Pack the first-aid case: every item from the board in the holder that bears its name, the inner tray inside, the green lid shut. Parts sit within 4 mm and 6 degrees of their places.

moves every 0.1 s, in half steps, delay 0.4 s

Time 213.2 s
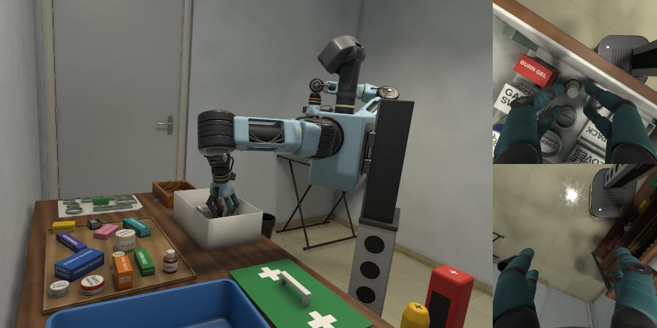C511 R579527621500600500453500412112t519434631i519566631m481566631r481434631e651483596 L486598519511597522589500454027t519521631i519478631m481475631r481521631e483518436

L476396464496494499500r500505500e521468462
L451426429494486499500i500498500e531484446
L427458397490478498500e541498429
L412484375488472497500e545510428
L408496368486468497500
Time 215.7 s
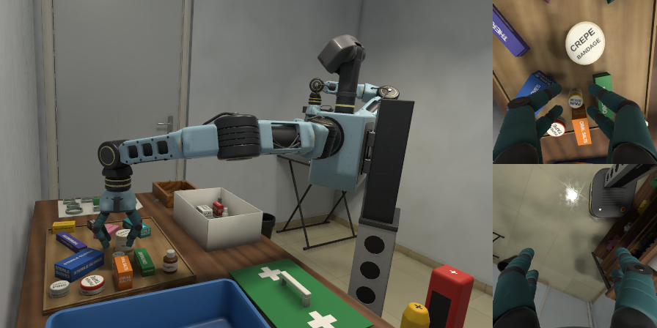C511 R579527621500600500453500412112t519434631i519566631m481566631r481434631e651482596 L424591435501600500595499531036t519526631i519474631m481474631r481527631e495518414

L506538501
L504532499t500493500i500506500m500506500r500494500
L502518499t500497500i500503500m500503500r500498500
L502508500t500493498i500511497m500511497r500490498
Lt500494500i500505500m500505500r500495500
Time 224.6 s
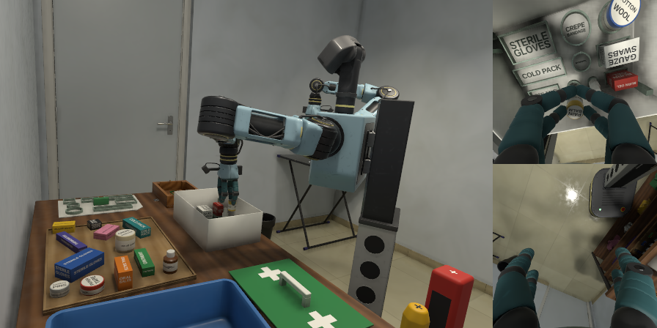C511 R579527621500600500453500412112t519434631i519566631m481566631r481434631e651483596 L489586512504600502472500596000t519508627i519496625m481481630r481520630e483510437

L502512499t500490496i500513494m500521492r500479492
Lt500487495i500518492m500524490r500476490
Lt500491496i500513494
Lt500498499i500504498m500519492r500481492
Lt500505502i500494503m500509497r500490497
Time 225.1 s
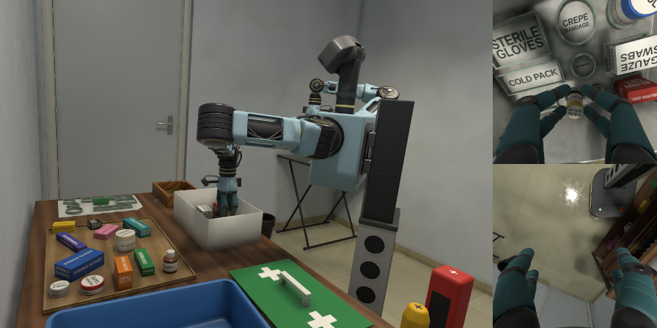C511 R579527621500600500453500412112t519434631i519566631m481566631r481434631e651483596 L489595512504600502472499596009t519514629i519488628m481480631r481520630e482514439

Lt500509503i500488504m500503499r500497499
L501500496t500507503i500489504
L501502496500498500500t500499500i500500499m500512496r500488496
L501506496t500490496i500513494m500521492r500479492
L501508496t500487494i500518492m500524490r500476490
L502510499t500491496i500513494
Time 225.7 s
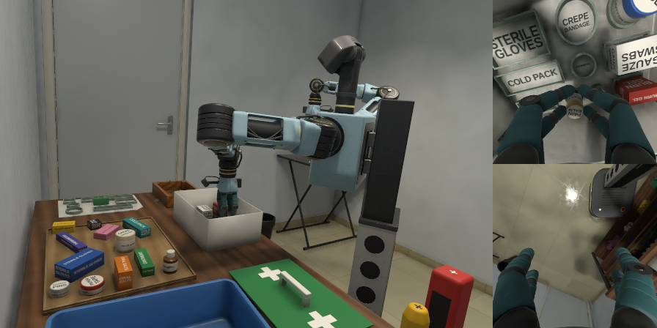C511 R579527621500600500453500412112t519434631i519566631m481566631r481434631e651483596 L489595512504600502472499596007t519513629i519490628m481480631r481520631e482514439

L500512498t500498499i500504498m500519492r500481492
L500512498t500505502i500494503m500509497r500490497
L500512498t500509503i500488504m500503499r500497499
L502510499i500489504
Lt500499500i500501500m500512496r500488496
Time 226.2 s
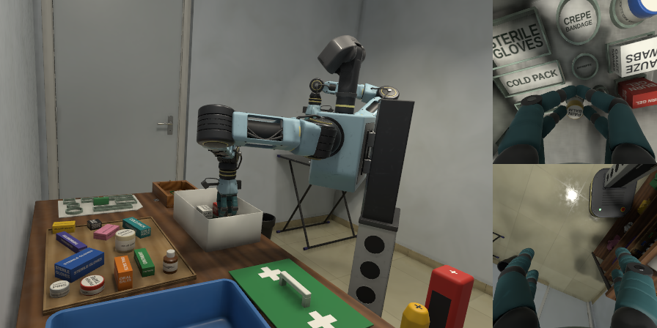C511 R579527621500600500453500412112t519434631i519566631m481566631r481434631e651483596 L489597512504600502471499596000t519507627i519496625m481481630r481520630e482515439

Lt500490496i500513494m500521492r500479492
L500502498t500488495i500517492m500524490r500476490
Lt500491496i500513494
Lt500498500i500504499m500519493r500480493
Lt500505502i500494503m500509497r500490497
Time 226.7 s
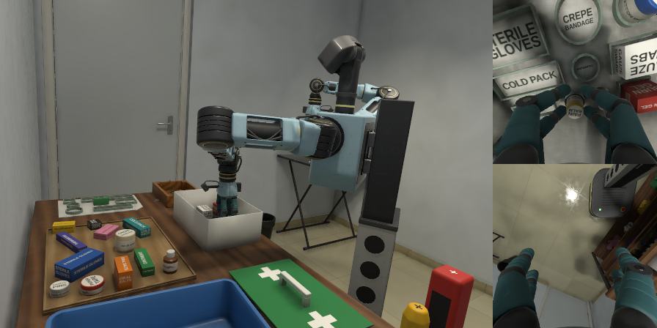C511 R579527621500600500453500412112t519434631i519566631m481566631r481434631e651483596 L489599512504600502471499596009t519514629i519488628m481481630r481520630e481516440

Lt500508503i500488504m500503499r500497499
Lt500508503i500488504m500502500
Lt500510502i500487503m500499500r500501500
Lt500511501i500487502m500495500r500504500
Lt500510501i500489502m500494501r500506501
Lm500494500
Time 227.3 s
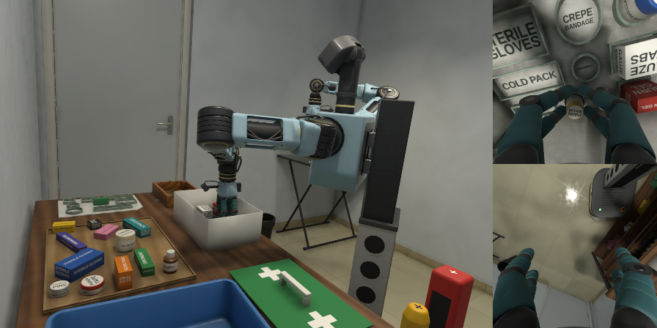C511 R579527621500600500453500412112t519434631i519566631m481566631r481434631e651483596 L489599512504600502471499596007t519513629i519490628m481480630r481520630e481516439

Lm500497500
hold
hold
L499476496
L496450493
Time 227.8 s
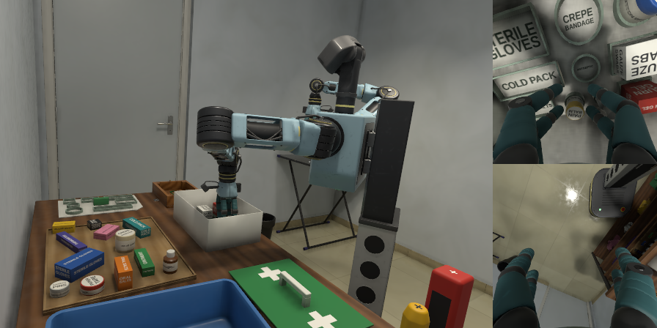C511 R579527621500600500453500412112t519434631i519566631m481566631r481434631e651483596 L489600511504600502471499596035t519526631i519475631m481474631r481526631e481516440

L496416493
L494396490t500505500i500494500m500494501r500505500e514456476
L483398467t500517500i500482500m500482501r500517500
L465412437498498500500t500525500i500474500m500474500r500525500
L445440401498496500500
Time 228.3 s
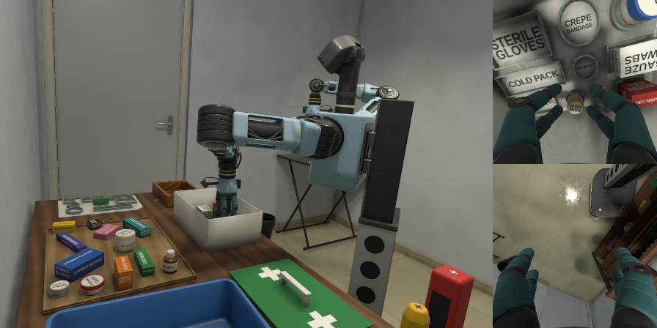C511 R579527621500600500453500412112t519434631i519566631m481566631r481434631e651483596 L488594511503600502471499596036t519526631i519474631m481474631r481527631e482515438

L428464377496494499500i500487499m500487499r500514499
L421482363496492499500
L419490356496490501500
L417494355496490501500
L417498355494490501500
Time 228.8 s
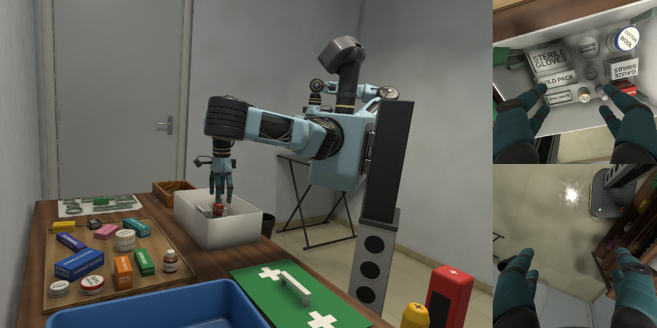C511 R579528621500600500453500412112t519434631i519566631m481566631r481434631e651483596 L481576499503600502469499595083t519550632i519451632m481451631r481549632e488509425

L419502354494490501500
L419506354493490503500
L419508354495490503500
L419512356495490503500
L419516356495490503500
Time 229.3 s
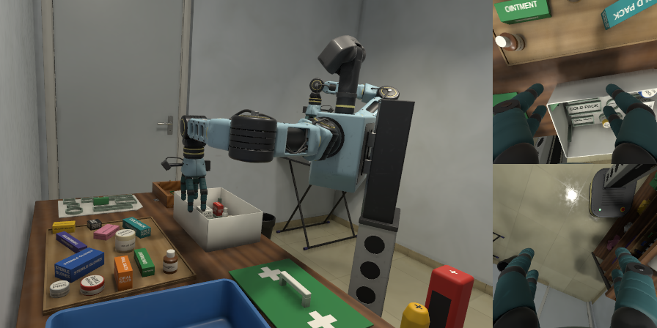C511 R579527621500600500453500412112t519434631i519566631m481566631r481434631e651483596 L463574469504600501463500593088t519552631i519448631m481448631r481553631e503517406

L418520358495490503500
L425526365495490503500
L432530377495492503500
L444534399495494503500
L455536418495496503500
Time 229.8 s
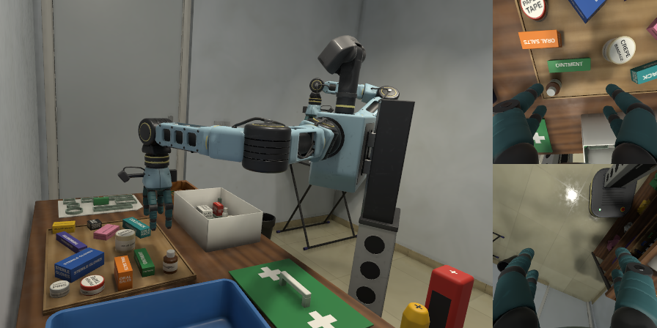C511 R579527621500600500453500412112t519434631i519566631m481566631r481434631e651483596 L445576438503600500456502590088t519552631i519448631m481448631r481553631e510520401

L473540449e480496516
L487538474e488496507
L496526491e495498503
L500514498e500500500
Le500500498
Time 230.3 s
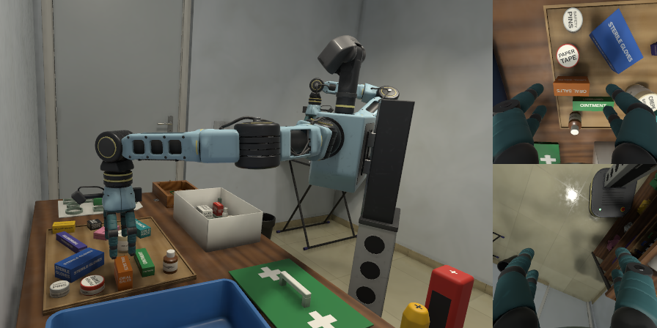C511 R579527620500600500453500412112t519434631i519566631m481566631r481434631e651483596 L432584415503600498452503587088t519552631i519448631m481448631r481553631e506519404

hold
hold
hold
hold
hold
L504498501
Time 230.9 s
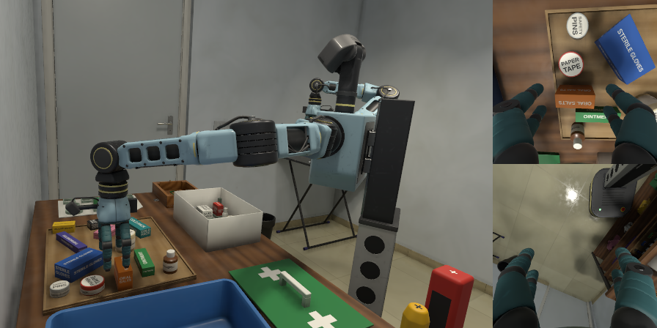C511 R579527621500600500453500412112t519434631i519566631m481566631r481434631e651482596 L430588413502600497451503587088t519552631i519448631m481448631r481553631e504519405

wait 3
L502512500
L502524499
L502534499
L502534499
L502530499
L502522500t500495500i500506500m500506500r500494500
L504512501t500489500i500512500m500512500r500488500
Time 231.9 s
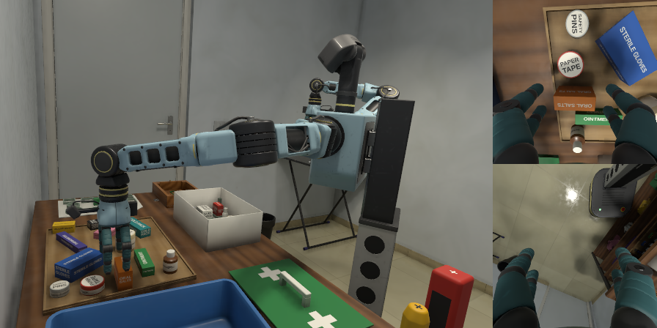C511 R579527621500600500453500412112t519434631i519566631m481566631r481434631e651482596 L431591413502600497451504587088t519552631i519448631m481448631r481553631e504519406

Lt500489500i500512500m500512500r500488500
Lt500494500i500505500m500504500r500495500
Lt500498500i500506500m500506500r500494500
Lt500493499i500513499m500515499r500485499
Lt500487498i500523497m500525497r500475497
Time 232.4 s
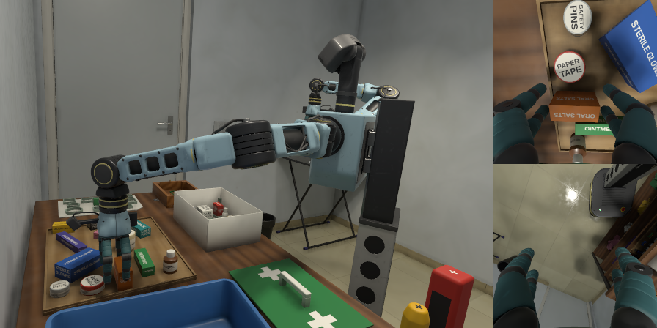C511 R579527621500600500453500412112t519434631i519566631m481566631r481434631e651482596 L431597413502600497451504587075t519545631i519454631m481454631r481546631e503520407

Lt500487499i500522497m500526497r500474497
L502494500t500502500i500494500m500505500r500494500
L502472500t500507501i500487502m500506500r500494500
L503446503i500485502m500507500r500493500
L515414516m500509500r500491500
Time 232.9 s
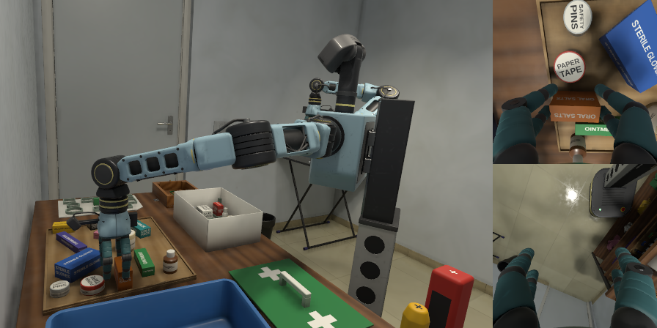C511 R579527621500600500453500412112t519434631i519566631m481566631r481434631e651482596 L431597413502600497451503587044t519533630i519472630m481458631r481543631e503520406

L531396534498500500500m500510500r500490500
L555396562m500511500r500489500
L576406588497498497500m500512500r500488500
L592426606m500513499r500487500
L598440617497498495500m500514499r500486499
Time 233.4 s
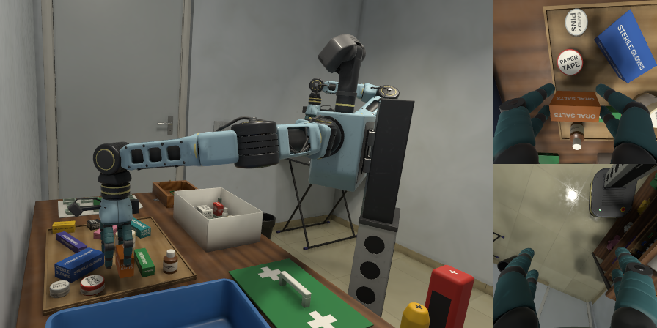C511 R578527620500600500453500412112t519434631i519566631m481566631r481434631e651482596 L432587415501600497451503587058t519537631i519464631m481457631r481543631e505519405

L603456621497498495500m500515499r500485499
L607466623m500515499r500484499
L608476626499498496500m500516499r500483499
L608482626499498494500m500517499r500482499
L608490626497496493500m500518498r500481498
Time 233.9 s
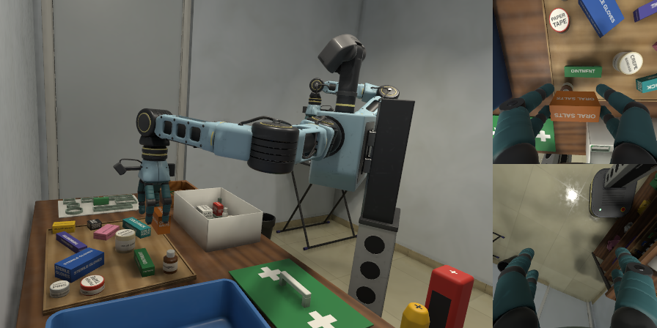C511 R579527621500600500453500412112t519434631i519566631m481566631r481434631e651482596 L449569435501600494451506587058t519538631i519463631m481457631r481543631e513519399

L608496628m500519498r500480498
Re500500500 L610504628499498496500m500520498e435474551
L610512626499498496500m500521498r500479498
L607522623499498496500m500522497r500478497
L602536616499498496500m500523497r500477497
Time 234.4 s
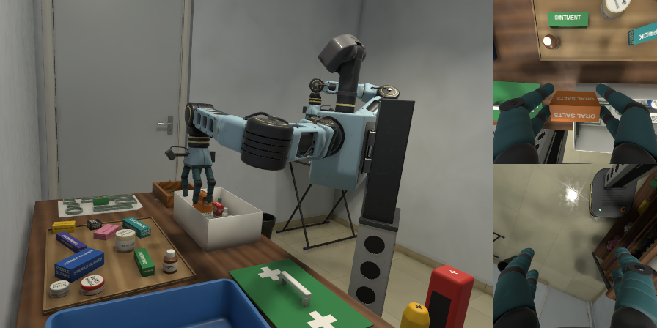C511 R579527621500600500453500412112t519434631i519566631m481566631r481434631e651482596 L471565462503600492449509586058t519538631i519463631m481458631r481542631e510518401

L583560593r500476497
L559580565m500524497r500475497
L535590535m500525496r500474496e471520545
L518586512503500497500m500526496e485522527
L508570502m500527496r500473496
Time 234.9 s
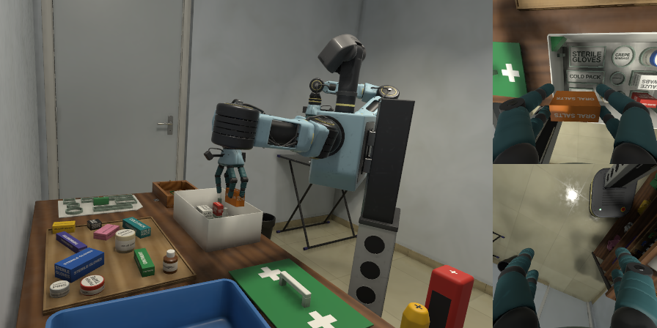C511 R579527621500600500453500412112t519434631i519566631m481566631r481434631e651482596 L493569489504599489448511585058t519538631i519463631m481458631r481542631e494512416

L504552499r500472495
L502530499m500528495r500471495
Lm500529495r500470495
Lm500530495r500470494
Lm500531494r500469494
